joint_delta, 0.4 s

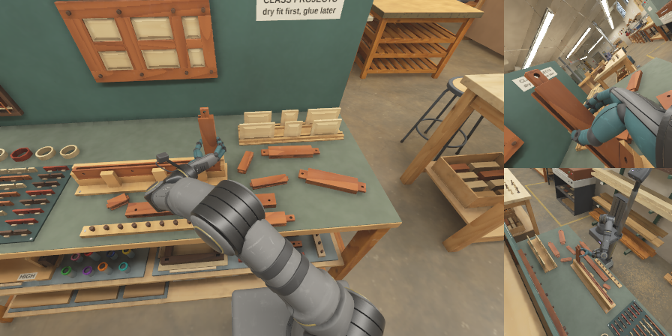R joints -53 49 -6 83 -87 87 -138, 554 234 1026, 100 -7 2, -7 -100 1, 36, tips 13 15 105, 20 63 105, 6 63 105. Torso joints 523. Base. Head -5 48. Camera 18 153 1494, 67 -6 -74, -9 -100 0

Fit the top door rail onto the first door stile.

R499501500500500500501500t501499500i500501500m500501500 B500500500 E499500
